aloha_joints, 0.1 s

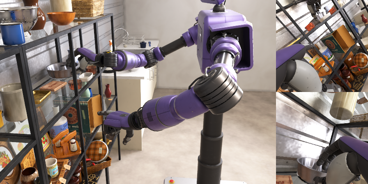R joints 62 0 -67 79 -29 -97 96, 984 -12 489, 74 -14 -66, 49 -56 67, 40, tips 26 49 217, 41 115 220, 11 115 219, -17 71 113, -37 68 103. L joints 82 82 -123 127 -27 -19 99, 598 400 210, 33 -21 -92, -79 48 -39, 104, tips 59 -31 218, 46 -251 169, 9 -71 112, -17 -66 102, -39 -65 95. Torso joints 650. Camera 267 1652 983, 14 -92 -36, -99 -15 -2
[1.439, 1.435, -2.144, 2.214, -0.465, -0.326, 1.730, 0.62, 0.059, -0.031, 0.218, 0.046, -0.251, 0.169, 0.009, -0.071, 0.112, -0.017, -0.066, 0.102, -0.039, -0.065, 0.095, 1.080, -0.006, -1.166, 1.378, -0.502, -1.696, 1.682, 0.24, 0.026, 0.049, 0.217, 0.041, 0.115, 0.220, 0.011, 0.115, 0.219, -0.017, 0.071, 0.113, -0.037, 0.068, 0.103, 0.650]

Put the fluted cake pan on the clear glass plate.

[1.441, 1.435, -2.144, 2.215, -0.462, -0.327, 1.727, 0.62, 0.059, -0.030, 0.218, 0.046, -0.251, 0.169, 0.009, -0.070, 0.112, -0.017, -0.066, 0.103, -0.038, -0.065, 0.096, 1.107, 0.003, -1.160, 1.423, -0.474, -1.722, 1.650, 0.24, 0.026, 0.048, 0.217, 0.041, 0.116, 0.219, 0.011, 0.116, 0.220, -0.017, 0.071, 0.115, -0.036, 0.068, 0.104, 0.650]
